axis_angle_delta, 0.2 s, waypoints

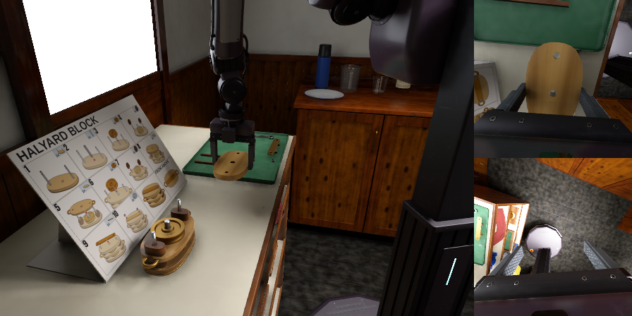R 457 -165 1242, 0 0 -100, 0 -100 0, 110. L 151 472 957, 0 0 -100, -42 -91 0, 91. Base. Camera -689 613 1371, 89 -16 -42, -18 -98 0

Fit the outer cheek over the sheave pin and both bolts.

right position: 0.0 0.0 0.0; rotation: 0.46 -0.88 -0.08 0.1
left position: -4.7 1.9 1.0; rotation: 0.54 -0.81 0.24 0.2; gripper: 8.1
base: 0.0 0.0 0.0
